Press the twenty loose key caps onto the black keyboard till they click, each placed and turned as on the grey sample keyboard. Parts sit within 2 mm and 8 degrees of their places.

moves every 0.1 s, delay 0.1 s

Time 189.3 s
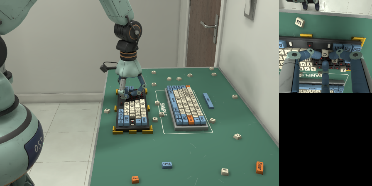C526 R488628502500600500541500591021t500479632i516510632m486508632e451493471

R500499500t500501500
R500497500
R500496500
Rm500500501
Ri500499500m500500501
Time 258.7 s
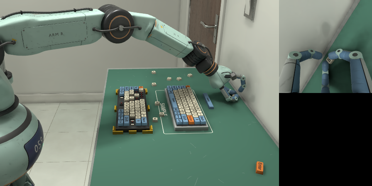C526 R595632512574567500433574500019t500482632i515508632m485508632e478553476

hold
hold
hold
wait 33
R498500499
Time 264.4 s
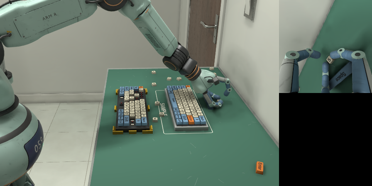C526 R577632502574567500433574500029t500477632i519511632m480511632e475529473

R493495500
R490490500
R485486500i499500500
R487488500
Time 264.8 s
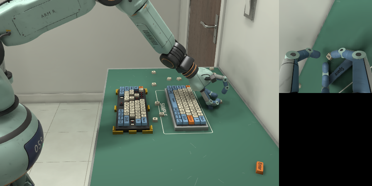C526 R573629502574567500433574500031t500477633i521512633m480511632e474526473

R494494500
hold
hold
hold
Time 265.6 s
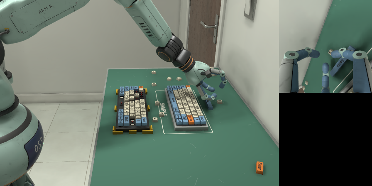C526 R571623502574568499433573514035t500474633i522512633m478513632e471520472

R503500501527535505500m499500500
R504501501528537505500
R504502501528538505500
R504502501528538505500
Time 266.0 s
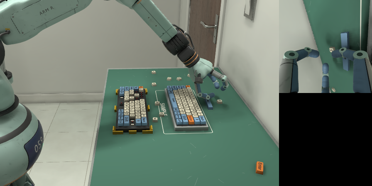C526 R572623501566575491452550572036t500474633i523513633m478513632e471522474

R504503501528538506500
R505503500528538507500
R505503500528537508500
R505504500528535509500
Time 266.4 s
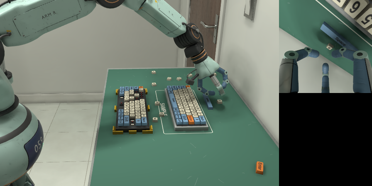C526 R574625502552585490502510599036t500474633i523513633m477513632e474527473

R505504500525530508500
R504504500519522506500
R501502500511513504500
hold
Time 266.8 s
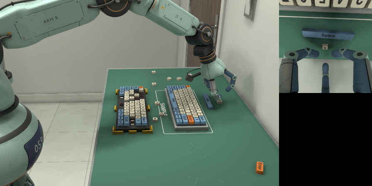C526 R576626502541591501542480588036t500474633i523513633m477513632e478532470

R500500500
hold
R501502500t500506500i495498500m505497500
R503511499m509495500
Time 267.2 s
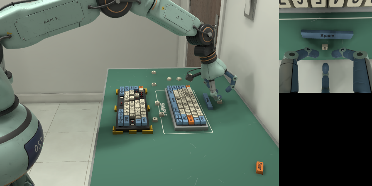C526 R576627502541591501544480588036t500474633i523513633m477513632e478533469

R505519498i495497500m504498500
R505518499t500503500i495497500m504497500
R503511500t500503500i496497500m503498500
Rt500503500
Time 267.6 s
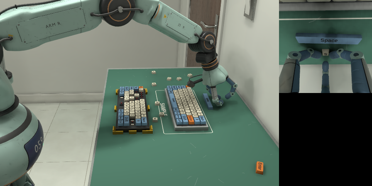C526 R577633501540592501544480588022t500480633i516509633m484509633e479539469

R500501500t500500499i498499499m501499499
Rt500500499m501500499
Rt500501499i497498498m502499499
Ri498498499
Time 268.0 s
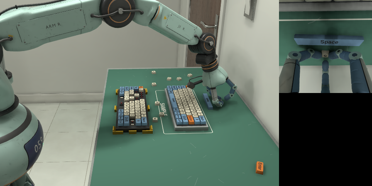C526 R578634501541591501543480588019t500481633i514509633m486508632e480540469

hold
R500499500
R498493500
R494486500
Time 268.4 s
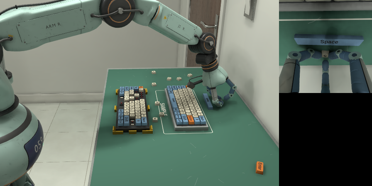C526 R577633501540591501543480588017t500481633i514509633m488507631e480540469

R484482499500499500500
R472483498
R458484498500499500500
R447486497500498500500
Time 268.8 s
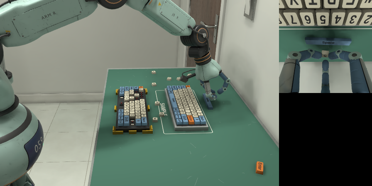C526 R565625501541591502542479588017t500481633i514509633m488507631e473521469

R442489497
R440493497499498501500
R441496497499498501500
R442498497500498501500
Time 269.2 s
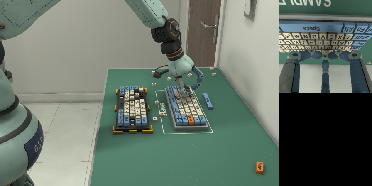C526 R543622500541591503539479590017t500481633i514509633m488507631e464505468

R441500497
R443501497499499501500
R448503498499498500500
R454506499
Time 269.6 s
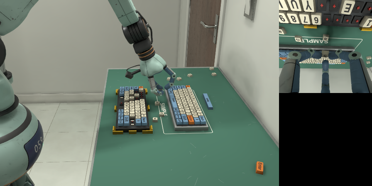C526 R517621499541591504537479591017t500481633i514509633m488507631e453493468

R465509499500499501500
R477509498
R488506499
R496503500500500500500
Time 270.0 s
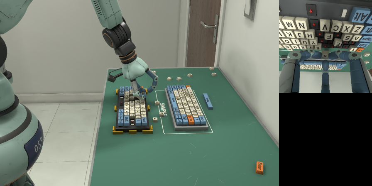C526 R504624499540591505535480591017t500481633i514509633m488507631e448490470

R500501500
hold
hold
R499501499500499500500
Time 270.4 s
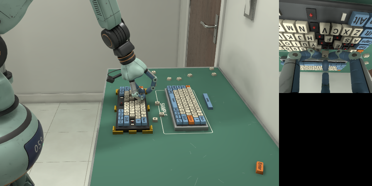C526 R503625499540591505535480591017t500481633i514509633m488507631e448490470

R498503499500498500500
R499503499
R500503500
R500503500
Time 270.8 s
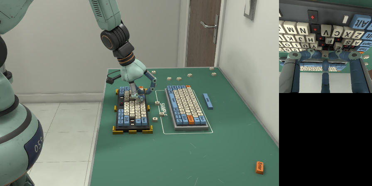C526 R503626498540591505534480592017t500481633i514509633m488507631e449490470

hold
R500501500
hold
hold
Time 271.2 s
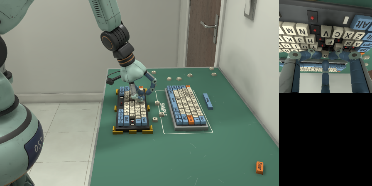C526 R503626498540591505534480592017t500481633i514509633m488507631e449491470

Rt500501500i500499500
Rt500499500i500499500
Rt500498500i502501500m498501500
Rt500497500
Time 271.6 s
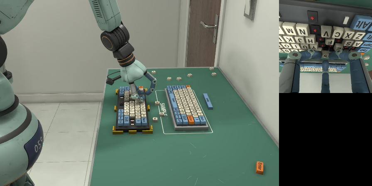C526 R503626498540591505534480592017t500481632i514509633m488507631e449491470

hold
hold
R500499500t500498501
R500497500
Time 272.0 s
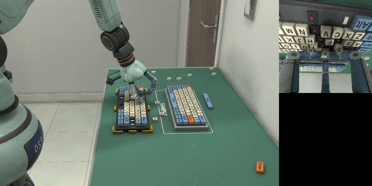C526 R503626498540591505534480592021t500479632i516510633m486508632e449491470

R500496500
Rt500501500i501501499m497502500
Rt500502500i501500500m497502501
Ri501500500
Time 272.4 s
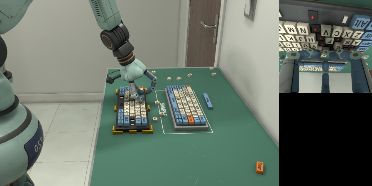C526 R503625498540591505534480592023t500479633i516510633m485509632e448490470

hold
R500500499500500502500t500505500i496497500m504498500
R499501499499500506500t500505500
R499501500499500509500t500505500i496497500
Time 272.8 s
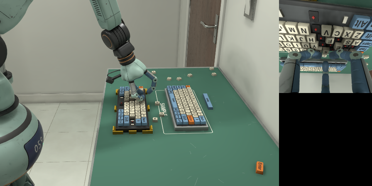C526 R502625498538592505534481592019t500482633i515509633m485509632e449490470

R499501500499500510500t500504500i495497500m504497500
R498501500498500511500t500504500i495497500m504498500
R497502500498500512500t500504500i495497500m504498500
R497502500499500513500t500504500i495497499m504498500
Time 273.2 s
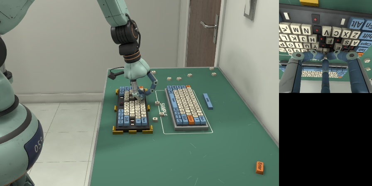C526 R502626498524597503537488592008t500488633i510505633m490506632e450491469

R497502500499500514500t500504500i495497499m504497500
R497501501499499514500t500505500i496498500m504497500
R498501501499499511500t500505500m504497500
R499502500499500507500t500502499i497498498m503499498
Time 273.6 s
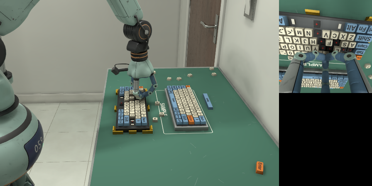C526 R500627498505600501538497592000t500492633i506504634m493504633e454494468

R499503500500500504500t500503497i495497496m505498496
R499505500t500504497m505497496
R500508500i494497497
R500511500t500506496i491495494m508495495
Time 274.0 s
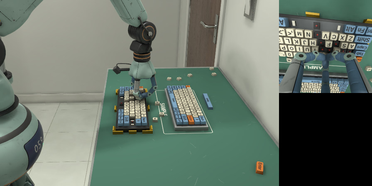C526 R500628498500600501538500592000t500492633i506504633m493504633e456496468

R500510500t500508495i489493492m510494493
hold
hold
R503498496
R507489492499501499500t500504498i493496496m506497496
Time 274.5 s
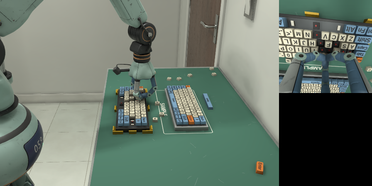C526 R500628498500600501538499592000t500493631i505503632m494503631e456496469

R517487482500503498500t500493500i504502499m496503499
R525490472500505497500t500483500i515508499m486508500
R533493463500506496500t500482501i517510500m484509501
R537495459500506496500i513508501
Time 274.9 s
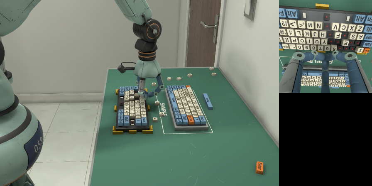C526 R507624490502600500542499591008t500486632i509505632m490506631e457494463

R538497457500507496500t500495500
R538498457500507496500m498502500
R539499457500507496500
R538500458499507496500
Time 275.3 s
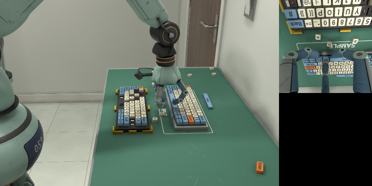C526 R523622471508600501551496586035t500474633i522513633m478513633e462496453

R538500458499507496500
R538500457499507495500
R538500457499507495500
R538501458499507496500
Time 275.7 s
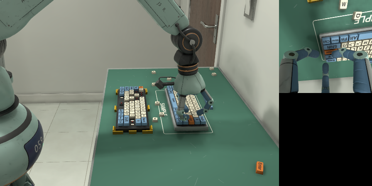C526 R543622450514599498560493579036t500474633i522513633m478513633e470503442

R539502458499507496500
R538502458499506496500
R538502458499506495500
R538503458499507495500
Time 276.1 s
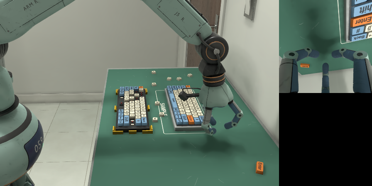C526 R558623433518598496567490574036t500474633i522513633m478513633e476510435

R538505458498507495500
R537506459498507496500
R532508465499506497500
R524509475499504497500
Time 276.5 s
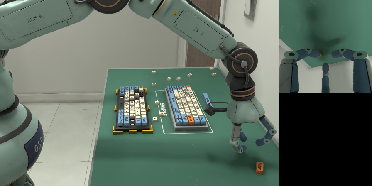C526 R574624415523597492574488567036t500474633i522513633m478513633e482525427

R512505488
R503501496
hold
hold
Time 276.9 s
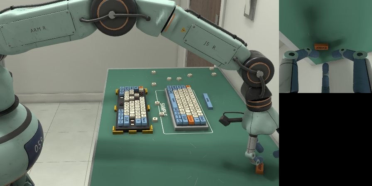C526 R581627407525596491576486564036t500474633i522513633m478513633e485534424

R500496500502503501500t500498500i502501500m498501500
R500492500505508503500
R498494498512516505500
R496499496519525507500
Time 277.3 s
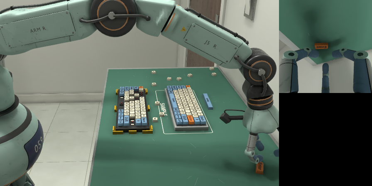C526 R581625407523597492579486559039t500472633i523514633m477514633e485535423

R496502494525531507500
R495504493528534505500
R495504493525530502500
R495504495520524499500
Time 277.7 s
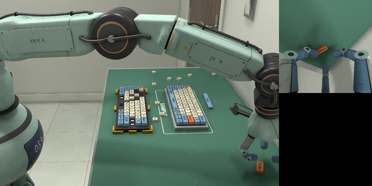C526 R579625406517597518597481512040t500472633i524514633m476514633e486545414

R497503497512514499500
hold
hold
hold
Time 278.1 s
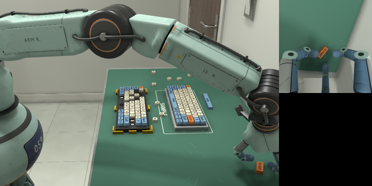C526 R577626405523592532597481486040t500472633i524514633m476514633e484542409

R502512505t500507500i495497500m505497500
R504522509t500502499i498499499m502499499
R505520508500501500500t500502499
R504511504t500504500i496497500m504497500
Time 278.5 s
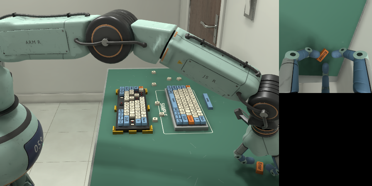C526 R578631407523592532597481487033t500476632i522513633m478513633e485546410

R501505502t500509501i496498501m504498501
Rt500505501
Rt500503500i496497500m504497500
Rt500502500i495497500m504497500
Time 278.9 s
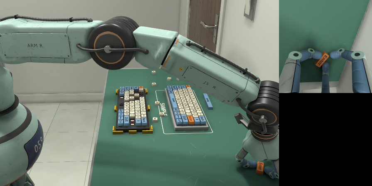C526 R579634408523592532597481486024t500482633i518511633m482511633e485549410

Rt500499499i498499499m501499499
Rt500500499m501499499
R500499500t500501499i499499499m502499499
R499494501
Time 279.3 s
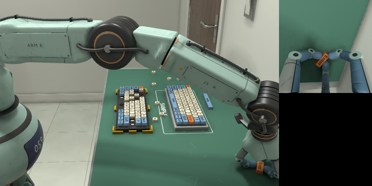C526 R579634408523592532597481486020t500482632i515509632m484509632e485549410

R496488502500499500500
R489485507500498500500
R480485512500497500500m501498499
R469486519500495500500
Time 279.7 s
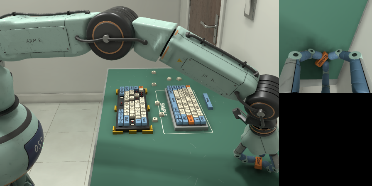C526 R576629410523592532597480488019t500482632i514508632m485510633e483536412

R459487524500493500500
R454489527500493500500
R451491529500493501500
R451494530500492501500
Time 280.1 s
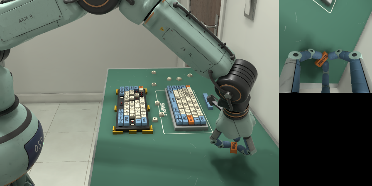C526 R560624419521592534598479496019t500482633i514508632m485510632e478518416

R450495531500491501500
R450497530500492501500
R451498530500492501500
R451499530500492501500
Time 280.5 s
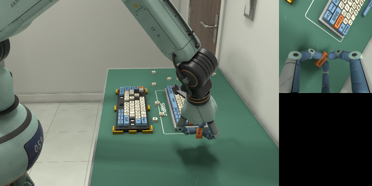C526 R538622433517592536598479507019t500482633i514508632m485510632e469502422

R451499530500492501500
R451500529500492501500
R450502530500492501500
R452503530501492501500
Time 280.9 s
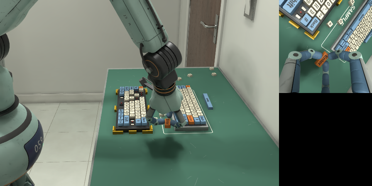C526 R516621446512592537596480519019t500482633i514508632m485510632e461491428

R453504529501492501500
R460507524500494501500
R470509518500495501500
R484506510
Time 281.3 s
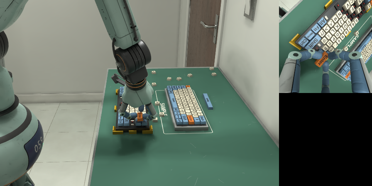C526 R496623458508592538594480529019t500482633i514508632m485510632e456487435

R495502503500499500500
hold
hold
R500502498502501500500
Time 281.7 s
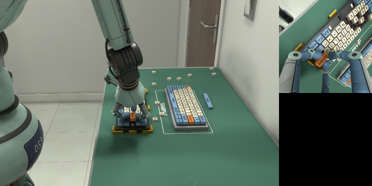C526 R492625461507592538593480532019t500482633i514508632m485510632e455486436

R500503497503502500500
R500503498
R499502500
R499502500
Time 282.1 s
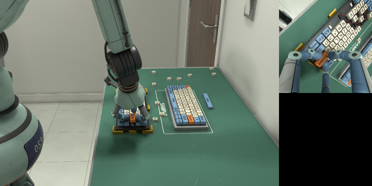C526 R492626460507591541593479530019t500482633i514508632m485510632e457487435

R500502500
hold
hold
Rm500498500
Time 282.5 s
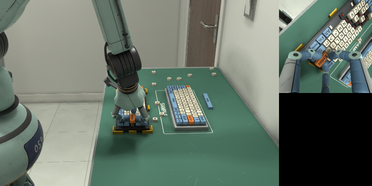C526 R492626460507591541593479529019t500482632i514508632m485510633e457488435

Rt500501500m500499500
Rt500499500i501501500m499501500
Rt500498500i502501500m498501500
hold
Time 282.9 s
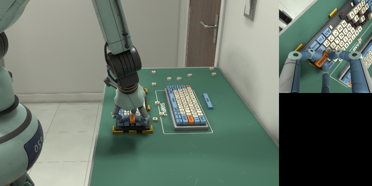C526 R492626460507591541593479529019t500482632i514508632m484510633e457488435

hold
hold
R500498500
R500497500t500499500
R500497500i501501500
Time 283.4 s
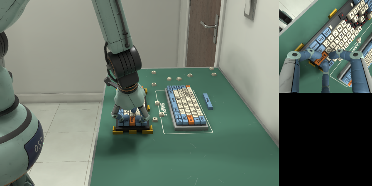C526 R492626460507591541593479530023t500480632i516509632m483511632e457488435

hold
R500500500
hold
R500500500499500500500t500505501i496498501m504497500
R499501499494500501500
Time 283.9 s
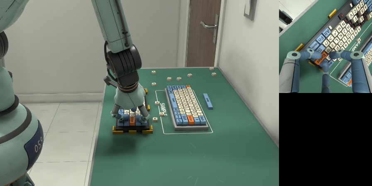C526 R492626460507591540593480529024t500480632i517510632m483511633e456487435

R498501499489500503500t500505500m504497500
R499501499485500504500t500505500i496497500m504497500
R499502498482500503500i495497500m504497500
R500503498482500503500t500504500m504498500
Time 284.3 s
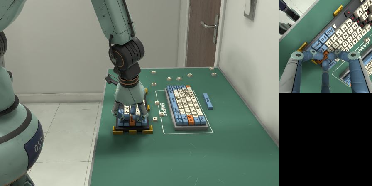C526 R491626459503597523594489533011t500487633i512507633m488507633e455486439

R500502498484501503500t500505500i495497500m505498500
R500502498487501502500t500505500i495497500m505498500
R500501498491500501500t500505500i495497500m505497500
R500502498t500501499i499499499m501499499
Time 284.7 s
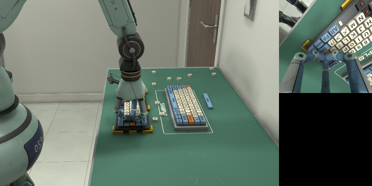C526 R491627458500600503594499534000t500492633i507504634m493505633e454486446

R500504499t500503498i495497497m504498497
R500508500t500505497i494497496m505497496
R499512500t500507496i491495494m508495494
Rt500508495i489493492m510494493
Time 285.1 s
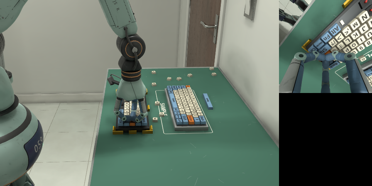C526 R491628458501600501594499534000t500492632i506504632m494504632e455487447

R500511499
hold
hold
R501498503499499501500i490494495
